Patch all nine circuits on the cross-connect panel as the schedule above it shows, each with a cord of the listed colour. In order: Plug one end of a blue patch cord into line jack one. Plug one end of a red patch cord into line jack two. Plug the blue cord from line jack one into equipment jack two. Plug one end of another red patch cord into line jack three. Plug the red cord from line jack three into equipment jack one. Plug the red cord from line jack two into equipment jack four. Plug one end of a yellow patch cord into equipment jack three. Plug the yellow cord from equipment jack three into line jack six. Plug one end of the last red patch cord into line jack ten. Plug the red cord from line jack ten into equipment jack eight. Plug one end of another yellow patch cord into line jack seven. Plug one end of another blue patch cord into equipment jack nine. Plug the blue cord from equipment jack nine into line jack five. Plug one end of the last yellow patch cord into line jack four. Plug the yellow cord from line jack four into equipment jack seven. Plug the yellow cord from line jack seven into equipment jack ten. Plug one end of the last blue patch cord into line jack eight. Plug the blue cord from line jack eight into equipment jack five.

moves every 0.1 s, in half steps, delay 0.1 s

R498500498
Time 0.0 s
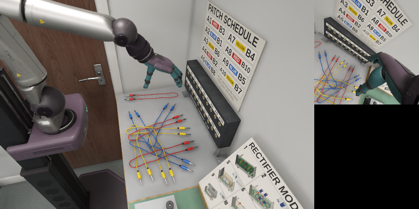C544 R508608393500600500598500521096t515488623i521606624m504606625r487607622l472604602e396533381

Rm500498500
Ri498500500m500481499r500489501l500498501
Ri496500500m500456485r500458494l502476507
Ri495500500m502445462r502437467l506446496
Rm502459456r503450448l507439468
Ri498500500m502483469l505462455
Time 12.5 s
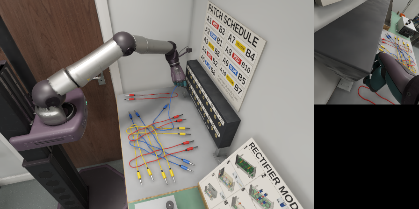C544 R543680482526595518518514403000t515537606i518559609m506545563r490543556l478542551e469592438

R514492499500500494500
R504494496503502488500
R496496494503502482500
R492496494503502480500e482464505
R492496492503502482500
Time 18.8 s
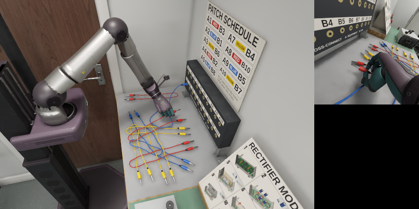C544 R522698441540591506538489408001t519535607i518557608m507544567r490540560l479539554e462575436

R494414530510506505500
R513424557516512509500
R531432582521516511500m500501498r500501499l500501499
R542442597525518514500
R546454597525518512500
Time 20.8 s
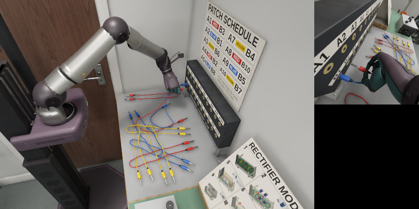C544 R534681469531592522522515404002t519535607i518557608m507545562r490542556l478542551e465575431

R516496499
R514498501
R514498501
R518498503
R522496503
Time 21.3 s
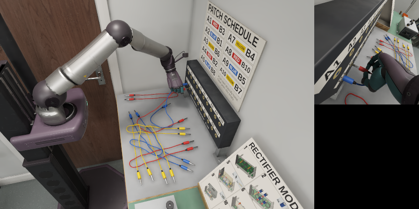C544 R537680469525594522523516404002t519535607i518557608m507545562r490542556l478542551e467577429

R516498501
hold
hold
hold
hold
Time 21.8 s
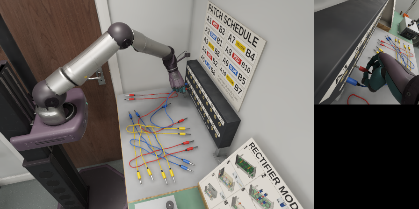C544 R540680469525594522523516404001t518535606i518557608m507545562r490542556l478542551e468579429

hold
R500496498
hold
hold
R502498498t502520488i505480486r500501500
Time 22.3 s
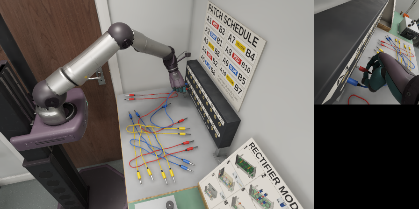C544 R540680469525594522523516404001t518535606i518557608m507545562r490542556l478542551e468579429

R506498500t504527480i507474478m500500501l501500501
R514498501t504528479i507473477
R520496503t504529478i507472476
R524496503
R530494504
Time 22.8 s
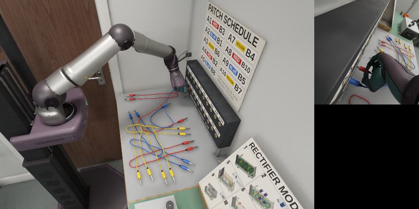C544 R541680470525594522523516404000t518536606i518558609m507545563r490543556l478542551e469581430

R534492504
R534492504
R526492504
R520492501500500496500
R510494499501500490500
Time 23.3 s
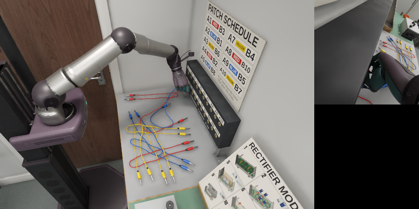C544 R545680471524595521523516404000t515537606i518559609m507545563r490543556l478542551e470585430

R500496496503500484500
R496498494505502480500
R492498494505502482500e481474511
R494498494503502486500
hold
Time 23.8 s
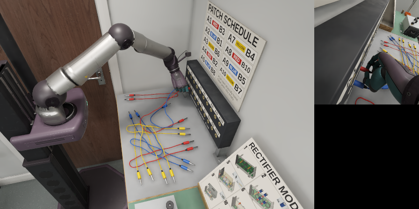C544 R545680471535591523523516404000t516537606i518559609m507545563r490543556l478542551e468581431

hold
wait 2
R498496494t503515491i504483490
R498494494t499500500i500499500
Rt500498500i500502500
R498492496t500496500i500505500
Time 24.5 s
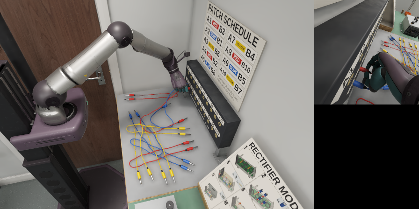C544 R545680470537590523523515404002t516535607i518558610m507545563r490543556l478542551e467580432

R488478493t501494500i500507499m500499503r500499502l500499501
R478460493500498500500t501495500i499504499m500499506r500498504l501498505
R461450486500490500500t501498500m500499507r500499503l500499503
R449452481498482500500i500499499m500500506r500499506l501497503
R438470470494470500500t501501500m500500505l501498503
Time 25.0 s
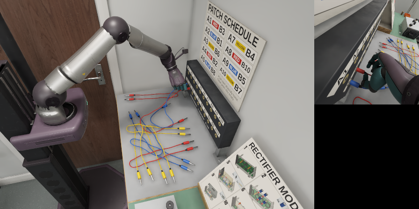C544 R541674469536590524526515405010t517529607i517564608m507543570r490541560l478540555e465574430

R428490464492458498500r500499505
R418514457490446497500r500500502l500500502
R413528451488436495500r500500502
R411538449488430493500l500500501
R413544451488430493500l500500501
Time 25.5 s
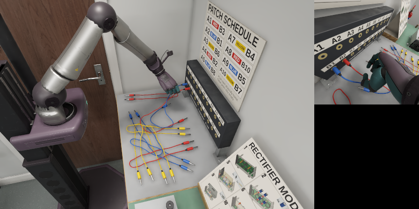C544 R526674461529591530557508419009t518530607i518564608m507543574r490540566l479538558e456560424

R418548459490438495500
R430552466492448496500l500501501
R449554479494460496500
R468558492496470498500
R489568509498482498500
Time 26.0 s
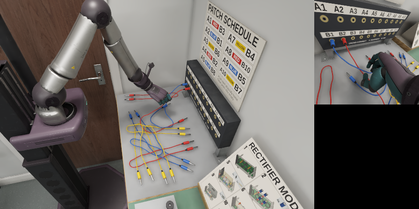C544 R511685454520592534585501447009t518530607i518564608m507543574r490540566l478539560e452557424

R505574520
R513572525
R513564523
R507540514
R502520506
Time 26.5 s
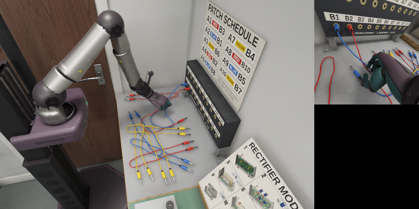C544 R512700459519592534588500452009t518530607i518564608m507543574r490540566l478539560e461569429

hold
hold
hold
hold
R495478490
R489458483500502500500
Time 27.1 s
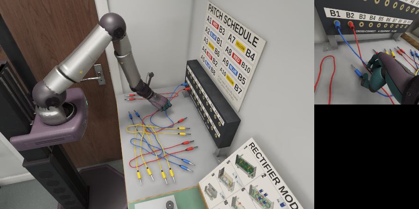C544 R512701459519592534588500452009t518530607i518564608m507543574r490540566l478539560e462571430

R481438481502508500500
R477436483502514500500
R477444491500520500500
R478458497500528500500
R482476507500536500500
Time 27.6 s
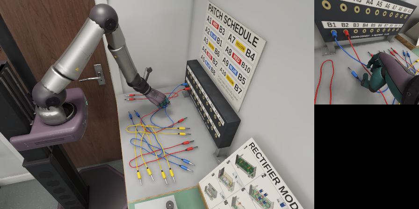C544 R509691456521592534584500446009t518530607i518564608m507543574r490540566l478539560e456562428

R483490511500544500500
R487506513500542502500
R493518514500538502500
R503536514500530502500
R511552517500524500500
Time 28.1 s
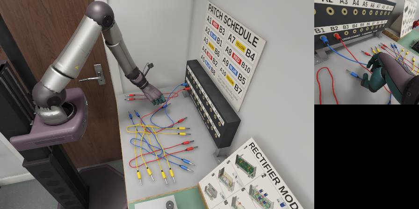C544 R507689458529592526566500425009t518530607i518564608m507543574r490540566l478539560e453563433

R517560517500516500500
R517558513
R512538507
R506520502
hold
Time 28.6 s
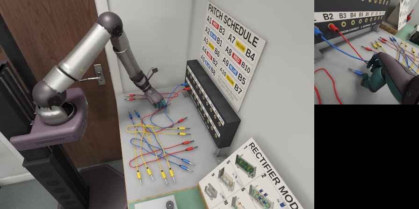C544 R510700462532592523557500418009t518530607i518564608m507543574r490540566l478539560e458574439

R498500498
hold
hold
R504512502
R510524505500502500500
R514534509
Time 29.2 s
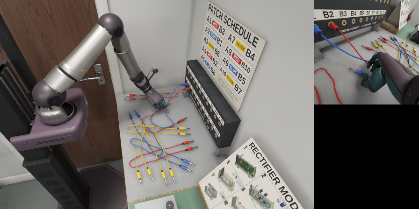C544 R510701462532592523557500418009t518530607i518564608m507543574r490540566l478539560e459575439

R514536509
R510534507
R506530504
R504522502
R500518500
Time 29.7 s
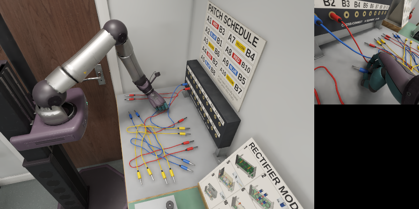C544 R513708464532592522556500417009t518530607i518564608m507543574r490540566l478539560e461582442

hold
R498506498
R498504498500500500500
hold
hold
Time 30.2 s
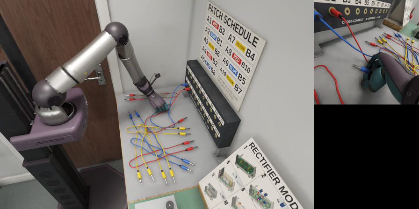C544 R513710464532592522557500418008t518530606i518564608m507543574r490540566l478539560e462584443

Rt500505500i500495500
hold
R498502496
Ri501495500
Rt500501499i501497499
Rt501508495i502491495m500500498r500500497l501500498
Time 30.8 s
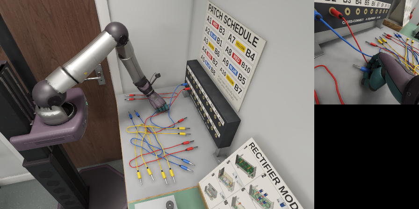C544 R514710464532592522557500418003t518534607i518560608m507543574r490540566l478539560e462584443

Rt501515492i502485491m500500497
Rt502516491i503484490m500500497r500500497l501500497
R496498498i501485491m500500497r500500497
R490482493m500500497r500500497l501500498
R481460487m500500497r500500497l500500498e482462493
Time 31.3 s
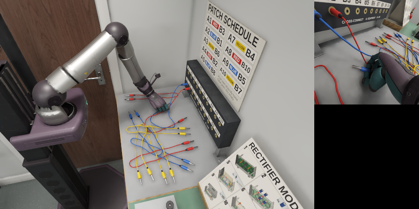C544 R514711464532592522557500418000t518535605i519558607m507543570r490540563l479539557e462584443

R473428480i502485491m500500497r500500497l500500498
R465404476t501511494i501488494m500500497l500500498
R461386474t501507497i501492497m500500497r500501497l500501498
R463382474500502500500t500506497i501492497m500500497l500501498
R477386483500506500500t501508496i502491496m500501498l500501498
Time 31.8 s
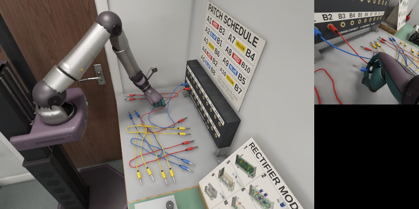C544 R508697461532592522557500418001t518535606i518558607m507544565r490540559l479540553e456570438

R496396492500514500500t501510495i502489494r500501499
R526402506498526502500t502512494i503488493m500501499l500501499
R553404519498536504500t502514493i502486492r499501499
R574408530498544506500t502512493i499488493r499501499
R588414533500546506500t502508495i495493496l500501499
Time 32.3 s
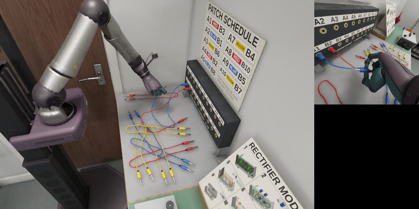C544 R510674460534592517546500411001t516535606i525556607m507545563r490542557l478541551e450558429

R594432534500538504500t503509495r500501499
R595452528500528502500t503511494i500491495
R583472521t503513493i503489493
R567486512500508500500t503515492i503487492
R542494506t502516491i501486491
